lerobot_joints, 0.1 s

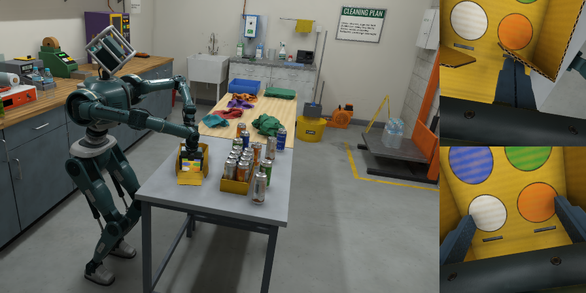R joints 92 9 -117 67 -66 60 -58, 521 -2 836, -6 19 -98, 95 31 0, 96. L joints 98 56 -114 114 -89 61 -16, 418 205 871, 6 -20 -98, -95 -32 1, 0. Torso joints 374. Base. Camera 1101 -1555 1659, -25 89 -39, 95 29 7
{"right_j1.pos": 92.2, "right_j2.pos": 8.6, "right_j3.pos": -116.7, "right_j4.pos": 66.6, "right_j5.pos": -65.8, "right_j6.pos": 60.4, "right_j7.pos": -58.2, "right_grip.pos": 87, "left_j1.pos": 97.7, "left_j2.pos": 56.2, "left_j3.pos": -114.0, "left_j4.pos": 114.0, "left_j5.pos": -89.1, "left_j6.pos": 60.7, "left_j7.pos": -15.6, "left_grip.pos": 0, "t1.pos": 374.2, "forward.pos": 0.0, "left.pos": 0.0, "turn_left.pos": 0.0}

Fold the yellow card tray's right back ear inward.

{"right_j1.pos": 91.1, "right_j2.pos": 8.3, "right_j3.pos": -117.1, "right_j4.pos": 65.9, "right_j5.pos": -66.1, "right_j6.pos": 59.7, "right_j7.pos": -58.9, "right_grip.pos": 87, "left_j1.pos": 96.9, "left_j2.pos": 52.3, "left_j3.pos": -113.1, "left_j4.pos": 114.3, "left_j5.pos": -90.4, "left_j6.pos": 60.3, "left_j7.pos": -10.9, "left_grip.pos": 5, "t1.pos": 373.5, "forward.pos": 0.0, "left.pos": 0.0, "turn_left.pos": 0.0}
